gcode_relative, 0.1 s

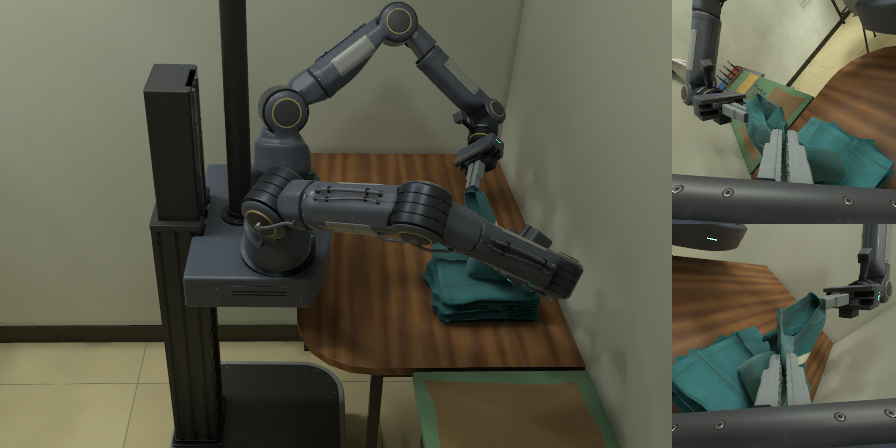R 524 -169 219, -27 91 -32, 58 42 70, 4. L 497 14 244, -27 -91 -33, -57 42 -70, 4. Base. Camera 118 -1476 1163, 4 82 -57, 100 -3 3

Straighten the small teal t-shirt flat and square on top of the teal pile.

T1 G91 G1 X6.3 Y0.1 Z4.4 A1.3 B2.8 C-0.6 S5.6
T2 G91 G1 X7.4 Y0.4 Z5.1 A-1.0 B2.4 C1.1 S0.0
